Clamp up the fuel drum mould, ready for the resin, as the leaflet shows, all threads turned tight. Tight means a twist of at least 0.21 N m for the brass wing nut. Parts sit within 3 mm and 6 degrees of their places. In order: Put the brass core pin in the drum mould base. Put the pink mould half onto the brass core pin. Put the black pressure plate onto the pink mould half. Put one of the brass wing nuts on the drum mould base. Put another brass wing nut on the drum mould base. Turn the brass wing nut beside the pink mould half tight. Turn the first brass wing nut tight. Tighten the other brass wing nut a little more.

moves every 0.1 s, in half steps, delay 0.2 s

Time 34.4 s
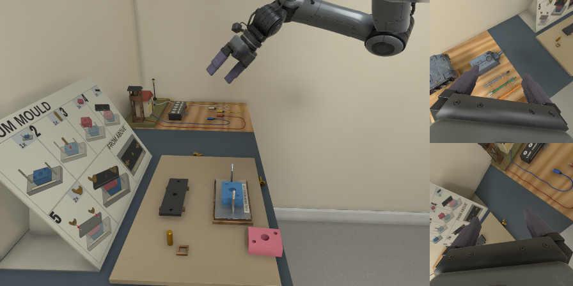C527 R504547464436577507557541571094e618510442 L489547239443574536566514574094e601506210

hold
B495502500
B483507500
B468512500
B459516500
B460516500
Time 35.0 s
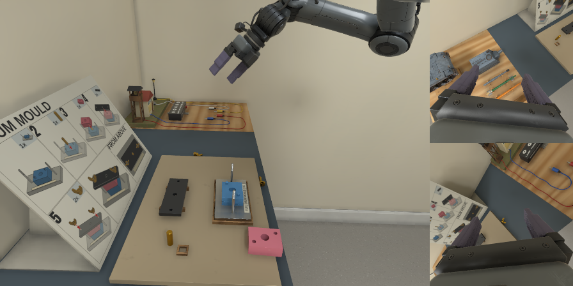C527 R511547461436577507557541571094e625510440 L496547236443574536566514574094e608506207

B470512500
B485506500
hold
hold
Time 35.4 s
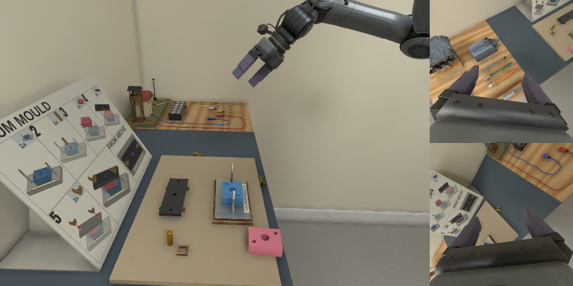C527 R525547455436577507557541571094e639510434 L510547230444574536566514574094e621506202

hold
hold
hold
hold
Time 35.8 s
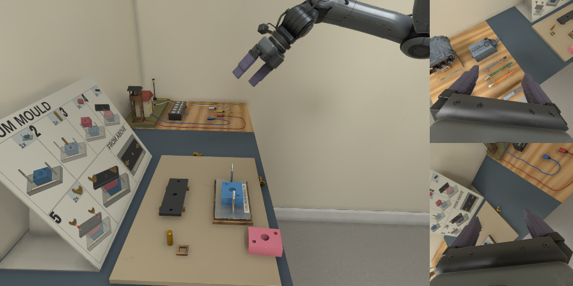C527 R524547455436577507557541571094e638510434 L509547231443574536566514574094e621506202

R499502496500498500500
R490504482501494499500
R478510461503486497500
R469514439504478496500
R466518417506470495500
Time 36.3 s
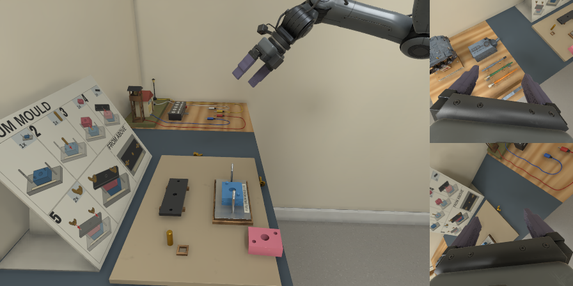C527 R522548452437577505555540574094e636511435 L509547231443574536566514574094e621506202

R466522402507464493500
R470524389510458493500
R481524383513454494500
R494526382513452494500
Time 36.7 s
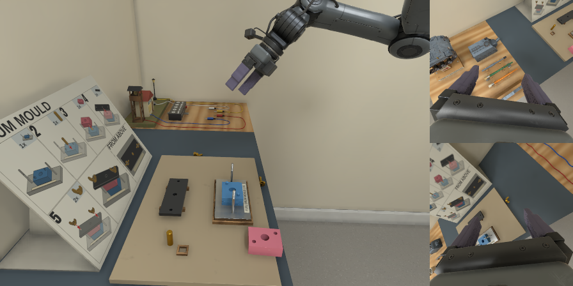C527 R515552433440580494537534587094e628512441 L509547231443574536566514574094e621506202

R505526388515454492500e452494530
R515526397515454492500e452488533
R526526412515456492500e456488529
R532524425513460494500e462488523
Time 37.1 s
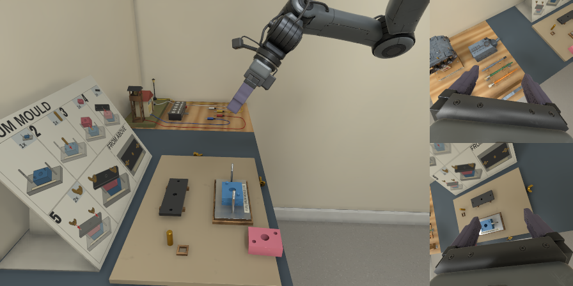C527 R514558408449584484505522597094e617511447 L509547231443574536566514574094e621506202

R533520441512466495500e469488520
R532516458512472495500e475488517
R526512472507480496500e481490512
R515508484503488497500e490494507
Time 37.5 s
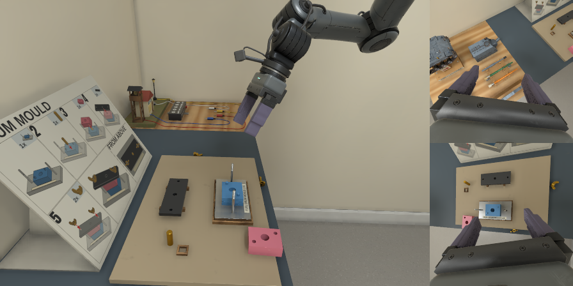C527 R521563393458588479478512597094e610508451 L509547231443574536566514574094e621506202

R507504493501496499500e494498503
R501500499
R500500500500500500500
hold
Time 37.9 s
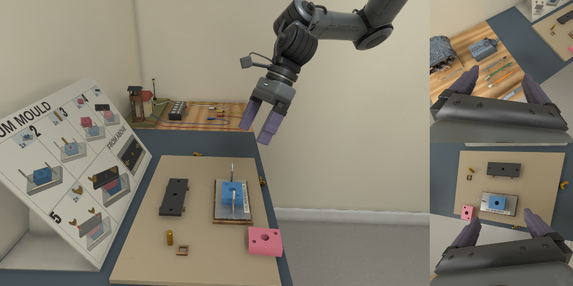C527 R524564390461590479471509595094e609508452 L509547231443574536566514574094e621506202

R500500500
R499504496498498507500
R498512489496498514500
R501520480493496522500
R497524479493496531500
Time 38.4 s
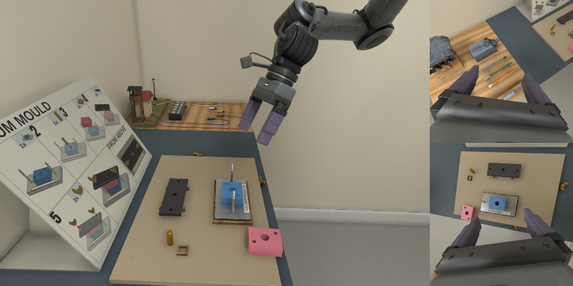C527 R524565389458588478469509595094e615509450 L509547231443574537566514574094e621506202

R498528477494496538500
R497532476493496544500
R498532477495496545500
R500524482498498537500
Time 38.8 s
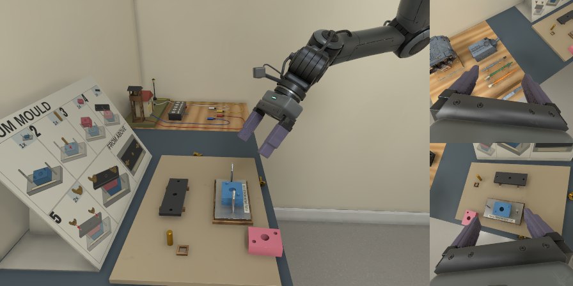C527 R523571384440574471464507593094e638511433 L509547231443574537566514574094e621506202

R499514487499498525500
R499506493498498513500
hold
hold
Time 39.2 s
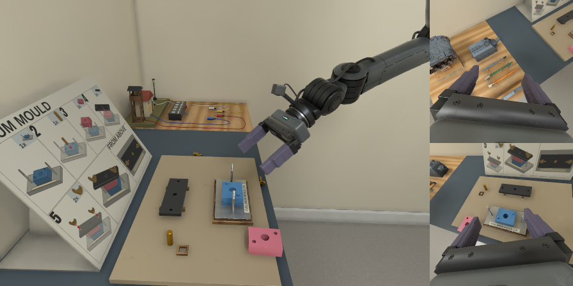C527 R523576380425558469461500592094e644512425 L509547231443574536566514574094e621506202

hold
hold
R488502489500498500487
R474506477500496500475e478526488
R455508462500494500500e461542481
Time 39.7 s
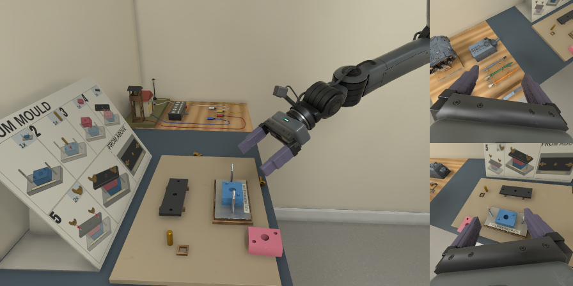C527 R522576379425557468461500592094e644513425 L509547231443574537566514574094e621506202

R440512449500492500469e442554480
R423514435499488501500e420562477
R412514423497486500485e391556498
R407514420499486499500e370544517
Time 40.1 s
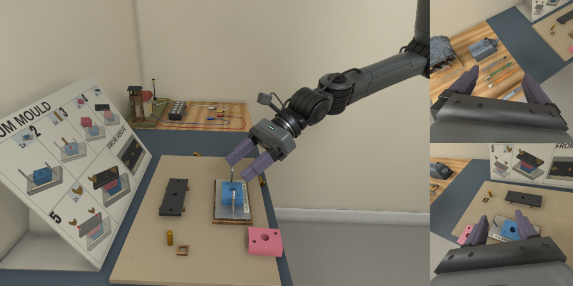C527 R509578368427557463455500589056e631524420 L509547231443574536566514574094e621506202

R409516426500486500497e366534516
R415518429499488501500e380528495
R426520435500488500500e394518487
R442518447500490500500e417510486
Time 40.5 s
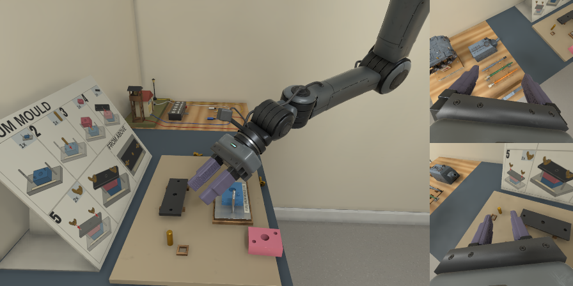C527 R489582352431556455446500584040e603533421 L509547231443574536566514574094e621506202

R458516465500494500500e440504490
R480514481e462500499
R493508493500498500500e481496506
R499504499e493498507
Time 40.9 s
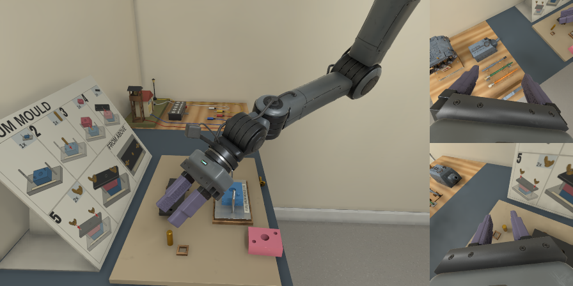C527 R479586343433556452442501581040e589534419 L509547231443574536566514574094e621506202

R500502500e499498501
Re501500501
hold
hold
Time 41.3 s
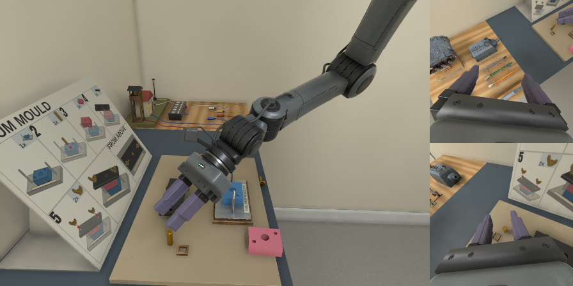C527 R479586343433556451441500581040e587534420 L509547231443574536566514574094e621506202

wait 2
R501506501
R500516503
R500526503
R500530503
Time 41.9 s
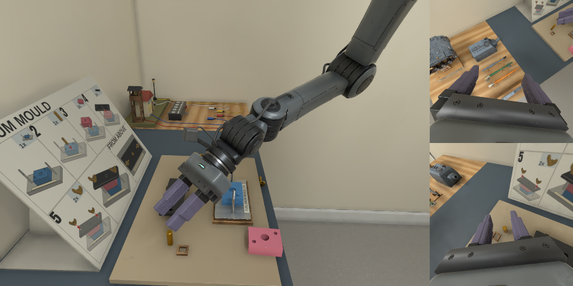C527 R479587343433556451441500581040e587534420 L509547231443574537566514574094e621506202

R501530501
R500526500e492500500
R500518500e488496505
R499510501e490494507
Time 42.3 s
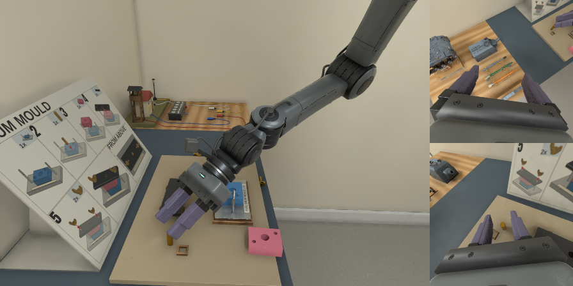C527 R479594343433556451441501581040e586534419 L509547231443574536566514574094e621506202

Re494496505
R500502500
hold
R500500500501500501460
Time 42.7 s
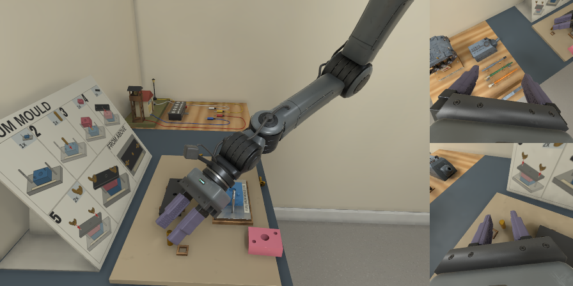C527 R479596343433556451441501581040e585533420 L509547231443574536566514574094e621506202

hold
hold
hold
hold
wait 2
